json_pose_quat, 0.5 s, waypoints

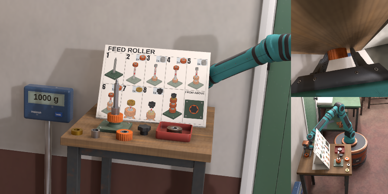R 950 -208 16, 81 20 -56, -23 97 0, 66. Base. Camera -6 1515 528, 49 -83 -24, -85 -52 6
{"arm": {"position": [0.950, -0.208, 0.016], "rotation": [0.466, -0.104, 0.877, 0.057], "gripper": 0.066}, "base": [0.000, 0.000, 0.000]}

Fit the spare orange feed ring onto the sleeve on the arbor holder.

{"arm": {"position": [0.935, -0.212, 0.039], "rotation": [0.466, -0.111, 0.876, 0.058], "gripper": 0.045}}
